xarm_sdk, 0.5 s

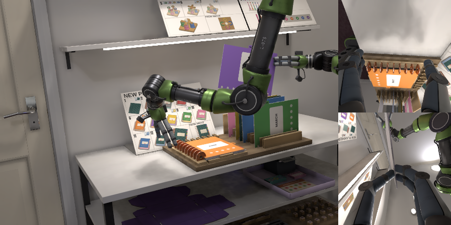R 410 -49 1149, 11 99 11, -99 10 12, 0, tips 0 -6 144, 12 6 146, -12 7 146. L 493 446 894, -1 -21 -98, 100 -7 0, 126, tips 0 75 145, 12 -74 147, -12 -74 146. Base. Camera -796 1016 1295, 89 -41 -21, -43 -90 -8
right.set_servo_cartesian([410.4, -49.2, 1149.4, 46.8, 80.9, 130.7])
right.set_gripper_position(0)
right.move_thumb(0.0, -6.4, 143.9)
right.move_index(11.5, 6.4, 145.8)
right.move_middle(-11.5, 6.5, 146.1)
left.set_servo_cartesian([493.1, 445.9, 893.8, 180.0, 12.3, 86.0])
left.set_gripper_position(850)
left.move_thumb(0.0, 75.4, 145.4)
left.move_index(11.5, -74.1, 146.8)
left.move_middle(-11.5, -74.2, 146.3)
base.move(0.0, 0.0, 0.0)

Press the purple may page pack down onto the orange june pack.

right.set_servo_cartesian([388.4, 41.1, 1129.4, 45.5, 59.6, 118.0])
right.move_thumb(0.0, 19.8, 127.6)
right.move_index(11.5, -14.9, 133.6)
right.move_middle(-11.5, -16.0, 133.5)
left.set_servo_cartesian([493.5, 445.7, 893.8, 180.0, 12.3, 86.0])
left.move_index(11.5, -74.0, 146.9)
left.move_middle(-11.5, -73.5, 146.3)
base.move(0.0, -0.1, 0.0)
